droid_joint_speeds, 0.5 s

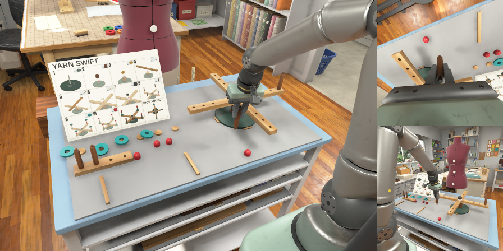R joints 17 10 20 121 -9 41 24, 475 1 182, 17 -4 -99, 25 97 1, 17. Torso joints 506. Base. Camera -119 496 714, 70 -36 -62, -42 -91 5

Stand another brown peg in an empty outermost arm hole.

[0.43, -0.07, -0.22, 0.05, 0.24, -0.01, -0.81, 1.00, 0.000, 0.000, 0.000, 0.000]
